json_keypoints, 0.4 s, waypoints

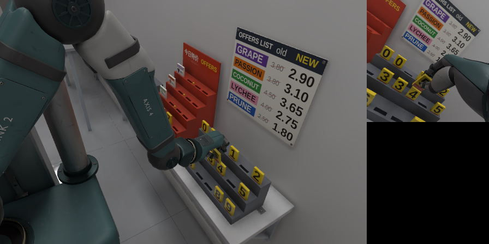R -9 549 178, -12 48 -87, 3 88 48, 4, tips 15 36 124, 23 55 125, 6 55 125. Base. Camera 387 174 688, -68 43 -60, 52 85 2
{"arm": {"points": [6.3, 492.0, 282.1, -8.9, 538.8, 172.0, -8.2, 560.1, 183.6], "thumb": [15.1, 35.8, 124.1], "index": [23.4, 54.6, 125.3], "middle": [5.8, 55.5, 124.7]}, "base": [0.0, 0.0, 0.000]}

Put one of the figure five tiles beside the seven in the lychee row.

{"arm": {"points": [-1.4, 495.5, 283.8, -17.7, 544.4, 175.0, -17.1, 562.0, 184.6], "thumb": [16.4, 46.3, 120.4], "index": [23.1, 50.2, 123.6], "middle": [5.6, 52.0, 123.2]}, "base": [0.7, 0.0, 0.000]}
